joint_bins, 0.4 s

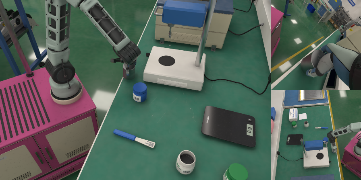R joints -4 9 -59 127 43 73 -138, 566 -298 47, 0 -1 -100, 51 86 -1, 58, tips 13 7 105, 17 78 106, 3 78 105, -10 77 102, -23 78 91. Camera 131 -1128 844, 35 61 -71, 86 -50 0

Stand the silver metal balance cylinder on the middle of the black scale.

125 121 128 124 122 130 138 137 128 128 127 128 128 128 129 126 128 128 127 128 128 127 129
